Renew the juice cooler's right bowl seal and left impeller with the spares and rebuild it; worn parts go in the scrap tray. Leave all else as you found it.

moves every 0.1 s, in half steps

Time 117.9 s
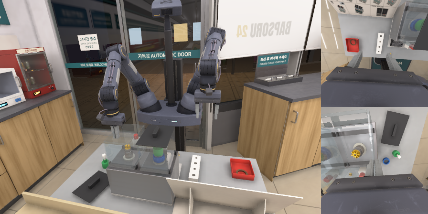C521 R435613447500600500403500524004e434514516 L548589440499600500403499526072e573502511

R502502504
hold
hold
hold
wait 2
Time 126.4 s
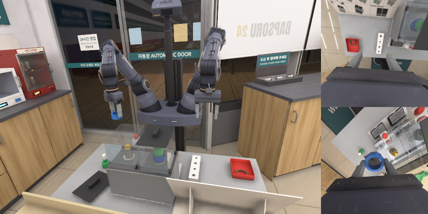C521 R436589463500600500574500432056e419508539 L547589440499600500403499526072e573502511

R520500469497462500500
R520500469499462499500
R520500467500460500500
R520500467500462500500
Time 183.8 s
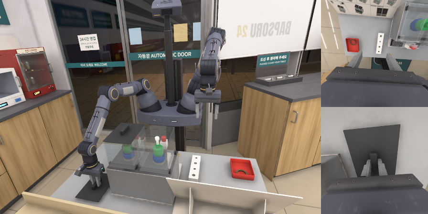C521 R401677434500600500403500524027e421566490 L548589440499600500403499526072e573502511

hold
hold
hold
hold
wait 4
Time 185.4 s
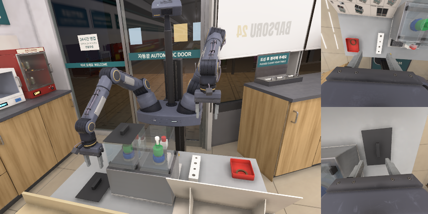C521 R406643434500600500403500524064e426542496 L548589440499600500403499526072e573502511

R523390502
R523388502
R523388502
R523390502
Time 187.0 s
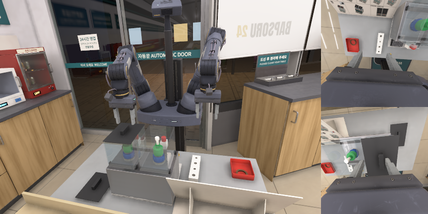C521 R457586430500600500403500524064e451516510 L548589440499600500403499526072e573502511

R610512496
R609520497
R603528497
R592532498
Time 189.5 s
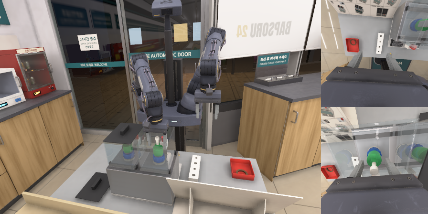C521 R488618429500600500403500524064e468527500 L548589440499600500403499526072e573502511

R500544503
R499528504
R499512504
hold
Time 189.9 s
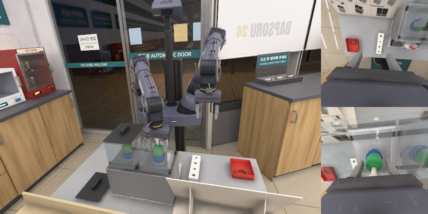C521 R488623429500600500403500524064e469529498 L548589440499600500403499526072e573502511

hold
R499500501500500500468
hold
hold
hold
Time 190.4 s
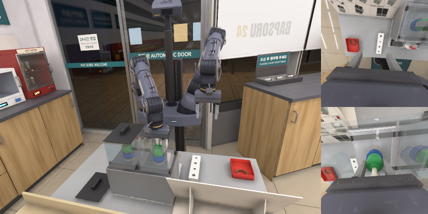C521 R488623429500600500403500524047e469530498 L548589440499600500403499526072e573502511

hold
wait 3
R497488506
R497478506
R499466504
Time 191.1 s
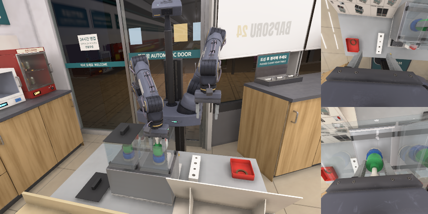C521 R488621429500600500403500524047e469529499 L548589440499600500403499526072e573502511

R500466503
R497450503
R496434504 L499498501500500500472
R490416507 L496488502
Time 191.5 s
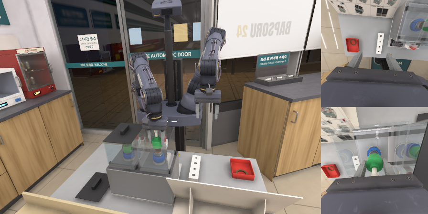C521 R488611429500600500403500524047e468525502 L548589440499600500403499526072e573502511

R482404511 L490482502499500499500
R474408514 L470484500
R468422514 L447494495
R457444517 L424504487
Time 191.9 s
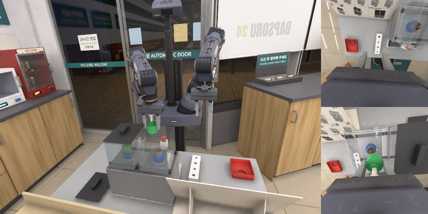C521 R483592431500600500403500524047e464518507 L542586439500600500403500525044e571502510

R441460522e477482517 L405510485
R423468530e467478524 L395512484
R411470535 L395514484500498500500
R401478539 L395514484
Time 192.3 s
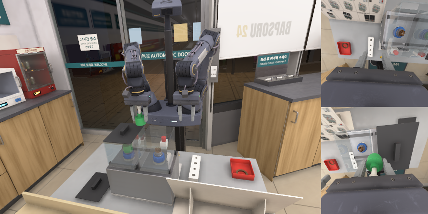C521 R468584436500600500403500524047e456512514 L521588435500600500403500525044e560505500

R398486540 L396514486
R398496540 L396518486
R400504538 L400526484
R411508535 L415542486
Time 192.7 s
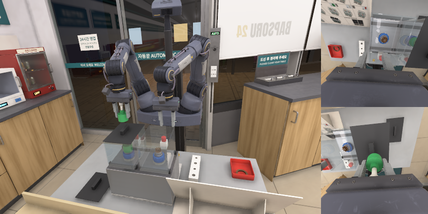C521 R446583444500600500403500524047e445507522 L499592431500600500403500525044e546511491

R426506530 L437558491
R450504522 L460568496
R468502514 L477570498
R488502508 L492554500
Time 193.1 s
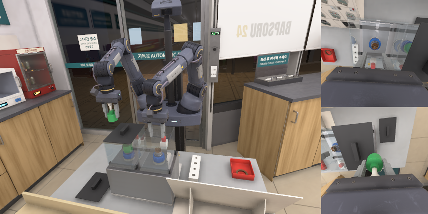C521 R434584448500600500403500524047e440506525 L489604429500600500403500525044e537518485

L499534501
L501514501
hold
L503500503
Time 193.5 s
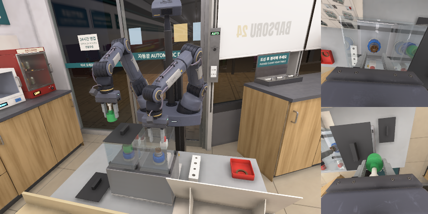C521 R433584448500600500403500524047e440506526 L488610429500600500403500525044e536519484

hold
hold
hold
hold
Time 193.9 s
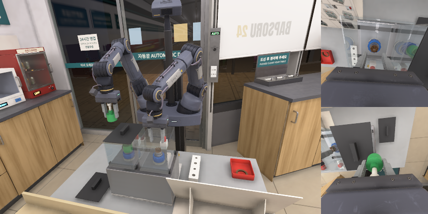C521 R433584448500600500403500524047e440506526 L488610429500600500403500525044e536519484

hold
R503500503
hold
hold
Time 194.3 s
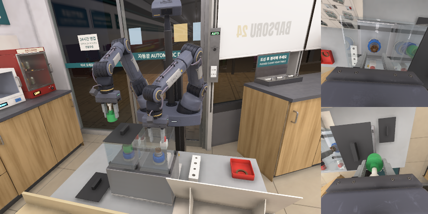C521 R434584448500600500403500524047e440506526 L488610429500600500403500525044e536519484

hold
L501516501
L501532501
L503548503
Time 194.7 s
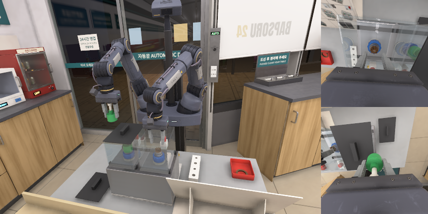C521 R434584448500600500403500524047e440506526 L488614429500600500403500525044e536520483

L500552503
L502544504
L503528503
L501512501
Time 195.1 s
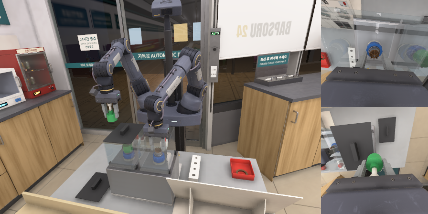C521 R434584448500600500403500524047e440506526 L488622429500600500403500525044e534523481

hold
L500500503
L500500503500500500475
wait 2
L503500503
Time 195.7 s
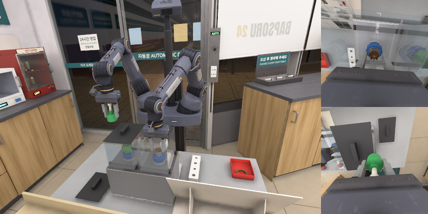C521 R434584448500600500403500524047e440506526 L488623429500600500403500525044e534523480

hold
hold
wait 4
L500486503
L500470503
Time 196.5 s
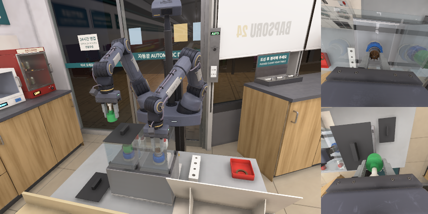C521 R433585448500600500403500524047e440506526 L488623429500600500403500525028e534523480

L504442504
L512416505
L522402509
L530406512
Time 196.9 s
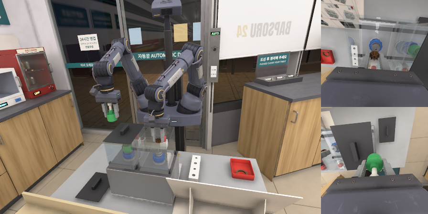C521 R434584448500600500403500524047e440506526 L490608430500600500403500525028e538517486

L534416510
L536430511
L539456514
L547478516
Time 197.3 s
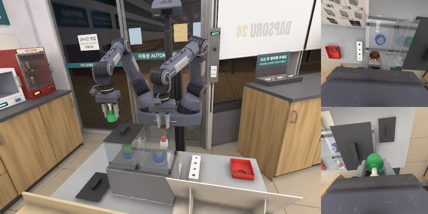C521 R434584448500600500403500524047e440506526 L498593432500600500403500525028e546511492

L570492521
L589500525
L583506525
L567516521
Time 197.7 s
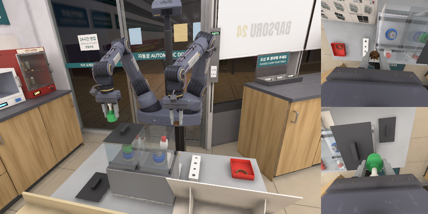C521 R434584448500600500403500524047e440506526 L514592436500600500403500525028e556506498

L566536520
L570554521
L579566524
L582568524
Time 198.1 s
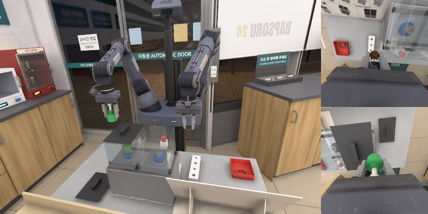C521 R434584448500600500403500524047e440506525 L529603440500600500403500525028e564505501

L582568524
L583570525
L583570525
L583570525
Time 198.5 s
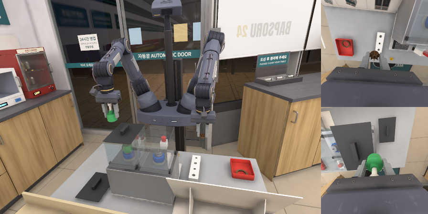C521 R434584448500600500403500524047e440506525 L546618445500600500403500525028e569506501

L580570525
L583572525
L583570525
L582568524
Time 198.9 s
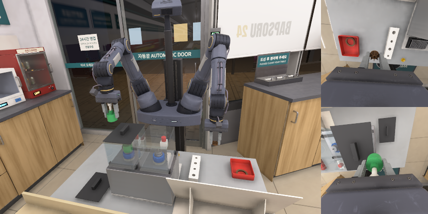C521 R434584448500600500403500524047e440506525 L564633450500600500403500525028e575510496

L582570524
L583570525
L582570526
L582570524
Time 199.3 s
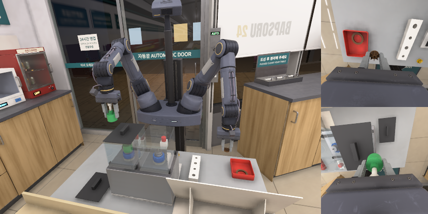C521 R434584448500600500403500524047e440506525 L582648455500600500403500525028e583518490

L580568522
L579568524
L569558523
L557548517
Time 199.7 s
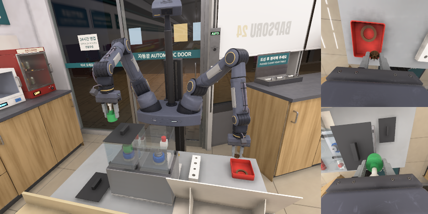C521 R434584448500600500403500524047e440506525 L598662460500600500403500525028e595529486

L539536511
L517522508
L506510503
hold
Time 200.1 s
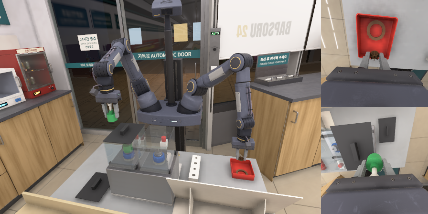C521 R434584448500600500403500524047e440506525 L603668461500600500403500525028e599534485

L499500501500498500500
hold
hold
L499512501
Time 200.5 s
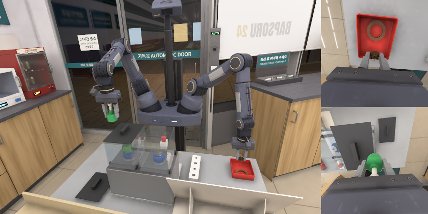C521 R434584448500600500403500524047e440506525 L603668461500600500403500524028e599534485

L500528500
L501542501499502499500
L500546503
L499536501
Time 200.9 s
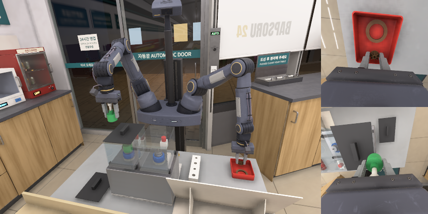C521 R434584448500600500403500524047e440506525 L603676461500600500403500525028e600541481

L499524501500500500511
L500512503
hold
hold
